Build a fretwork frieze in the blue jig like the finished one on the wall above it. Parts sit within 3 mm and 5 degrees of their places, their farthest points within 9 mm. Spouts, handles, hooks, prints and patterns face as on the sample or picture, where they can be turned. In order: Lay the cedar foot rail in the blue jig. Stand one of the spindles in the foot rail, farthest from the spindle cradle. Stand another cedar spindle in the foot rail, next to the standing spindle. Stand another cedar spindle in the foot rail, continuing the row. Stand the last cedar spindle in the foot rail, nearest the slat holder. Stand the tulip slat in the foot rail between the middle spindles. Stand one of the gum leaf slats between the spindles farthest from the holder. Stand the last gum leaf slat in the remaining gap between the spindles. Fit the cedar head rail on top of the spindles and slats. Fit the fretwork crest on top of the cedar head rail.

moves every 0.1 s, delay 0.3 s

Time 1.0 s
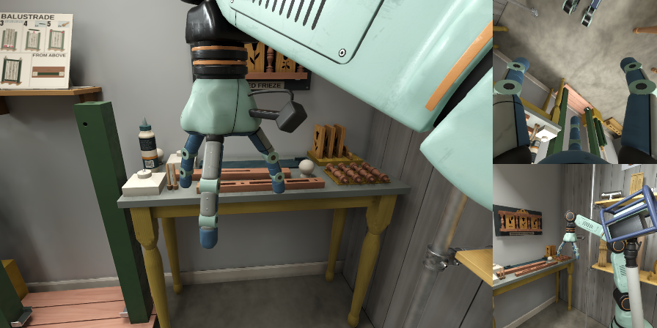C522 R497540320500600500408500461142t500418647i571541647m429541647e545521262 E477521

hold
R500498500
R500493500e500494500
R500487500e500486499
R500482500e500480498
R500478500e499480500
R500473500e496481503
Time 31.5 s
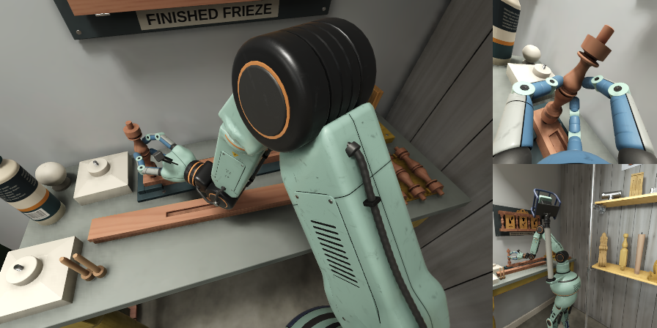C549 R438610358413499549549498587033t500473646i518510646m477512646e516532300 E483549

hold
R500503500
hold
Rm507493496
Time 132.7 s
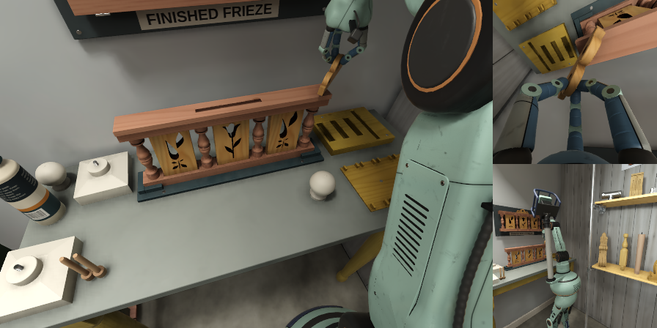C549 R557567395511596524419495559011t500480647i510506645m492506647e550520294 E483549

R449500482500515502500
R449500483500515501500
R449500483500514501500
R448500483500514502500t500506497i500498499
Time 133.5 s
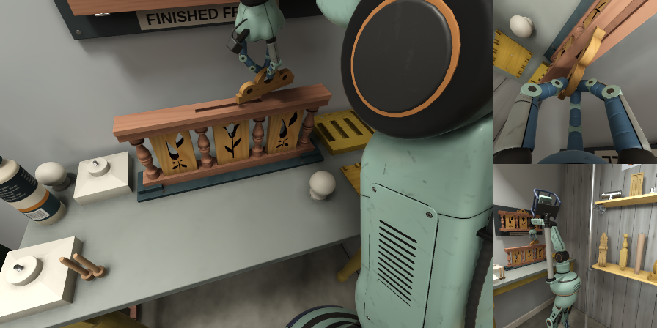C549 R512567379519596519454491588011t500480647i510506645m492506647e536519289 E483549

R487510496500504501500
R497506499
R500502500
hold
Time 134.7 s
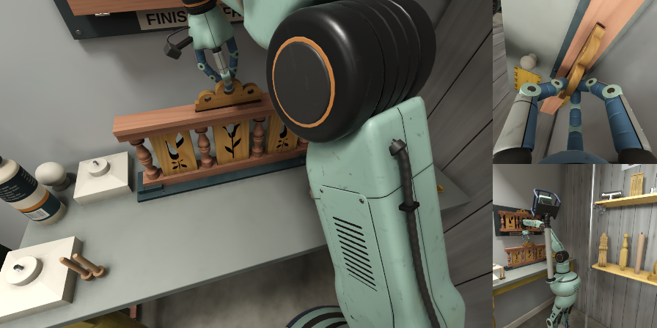C549 R492570374523597507476499597011t500480647i510505645m493506647e524527297 E483549

R500504501
R500504500
R500503500
R500502500
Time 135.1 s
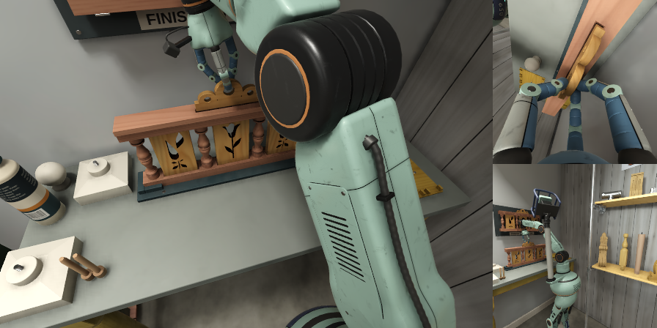C549 R492571375524597503479502598011t500480647i510505645m493506647e522531302 E483549

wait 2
Rt500505498i500499500m503495498
Rt500502499m501498499
Rt500499500i501501500m499501500
Rt500497500i503502500m497502500
Rt500495500i505503500m495502500
Rt500494500i508504501m487506500
Rt500496500i507504502m489505500
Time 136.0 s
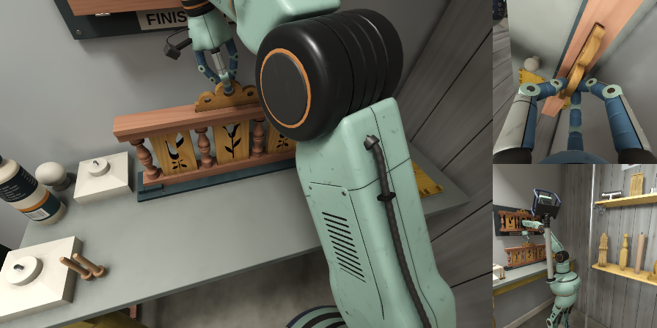C549 R492572375524597503479502598013t500479647i510506645m492507647e522531302 E483549

Rt500501500
R500499500t500504500i503502501m497501500
R500493500
R500486500
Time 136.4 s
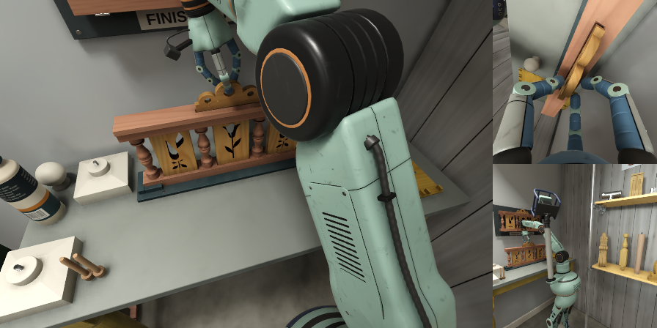C549 R492572375524597503479502598030t500473647i518510646m481511647e522531302 E483549

R500483500
R500484500
R500491500
hold
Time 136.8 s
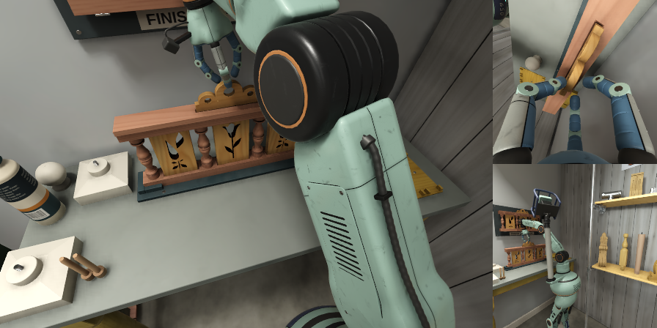C549 R492568375524597503479502598030t500477647i520511646m480512647e521531303 E483549

R500500500
hold
Rt500505500i496498500m505497500
hold
Rt500505500i496498500
Rt500505500i496498500m505497500
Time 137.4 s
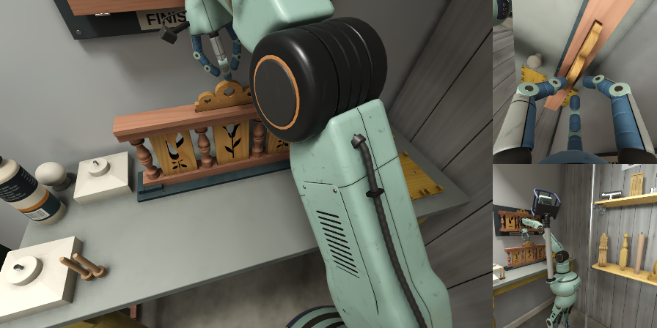C549 R492565375524597503479502598030t500477647i520511646m480512647e520533304 E483549

Rt500505500i496498500m505497500
Rt500505500i496498500m505497500
Rt500505500i496497500m505497500
Rt500505500i496497500m505497500
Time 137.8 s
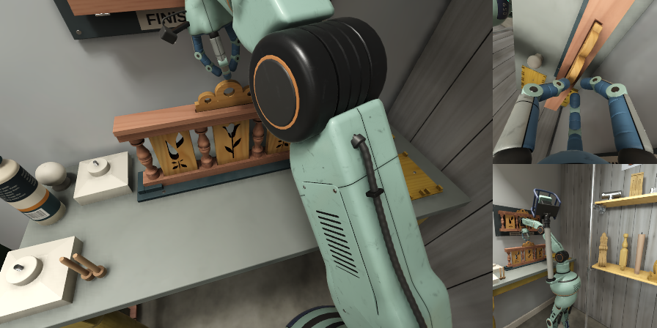C549 R492565375524597503479502598019t500483647i516509647m485509647e520533304 E483549

Rt500505500i496497500m505497500
Rt500505500i495498500m505497500
R500500500500500501500t500505500i495498500m504497499
R501501499500499504500i495497500
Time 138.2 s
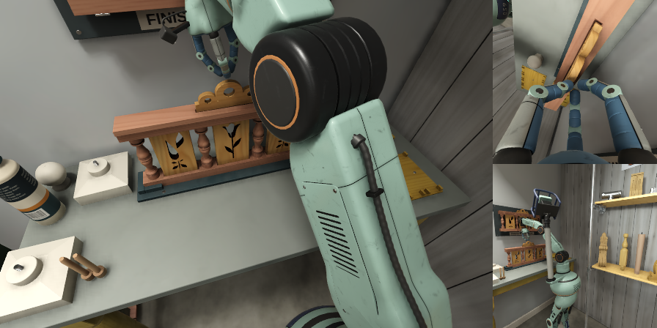C549 R492565375524597503479502598007t500490647i511506647m491506647e520533304 E483549

R503502498499498508500t500503499i497498499m504497498
R506502497498497513500t500503498i497498498m505497498
R507504496498497515500
R505506496498498512500t500504498
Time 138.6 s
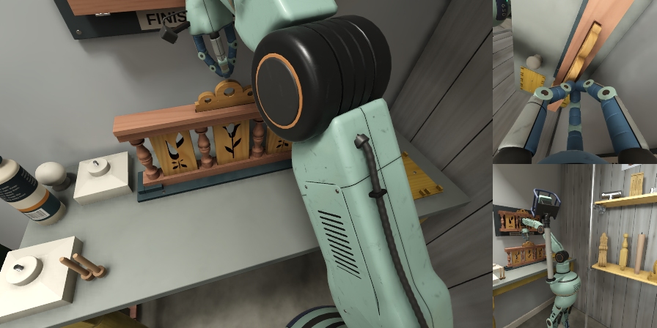C549 R492565375522598503478502598000t500493648i508505648m493504648e521532303 E483549

R503509498498499508500
R500512500499499504500
R500516500
R500517500
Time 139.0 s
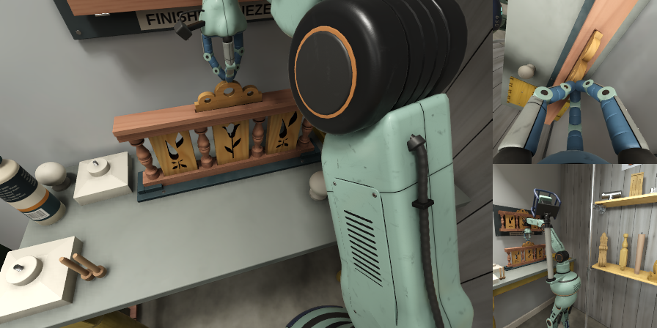C549 R494567373503600501474500597000t500493647i507504647m494504648e529525298 E483549

R499516500
R498517501t500503498
R498516502m503498499
R497511502
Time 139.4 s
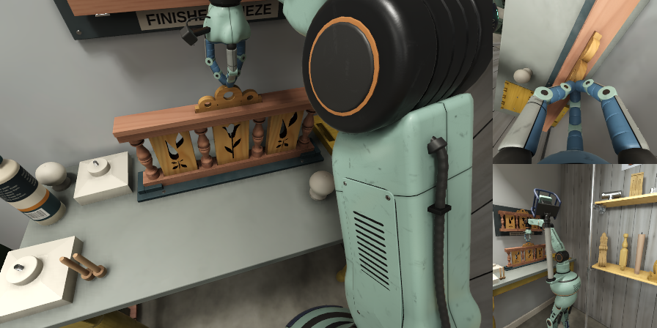C549 R494570373499600501473499596000t500493648i508504647m495504647e531524297 E483549

R497504501t500504499
R498492501
R498480501
R500477500m504497498
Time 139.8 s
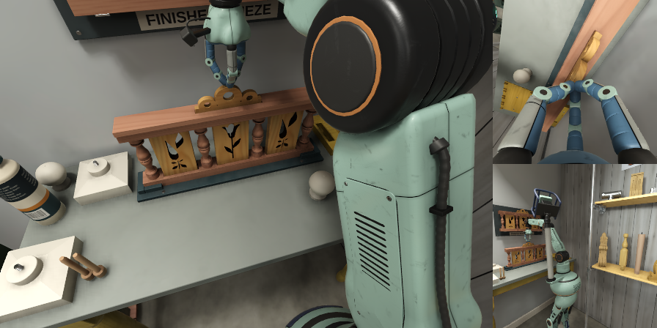C549 R494570373499600501473499596000t500492647i507503646m495503646e531524297 E483549

R500484500
R500493500
hold
R500500500
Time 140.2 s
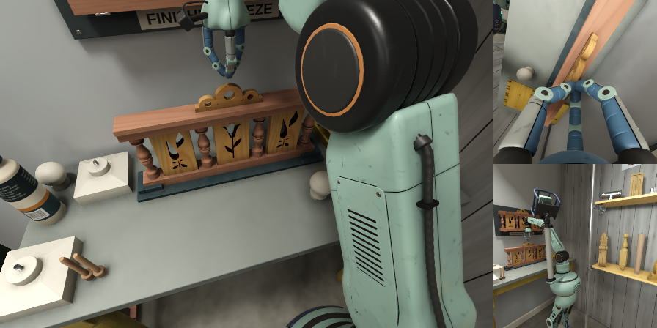C549 R494563373499600500473500596000t500493648i508504647m494504648e530526299 E483549

hold
R501500499
R504500496t500490502i508505502m492504502
R510499491t500465502i529517502m470516502
R519498482t500456500i540523500m462521500
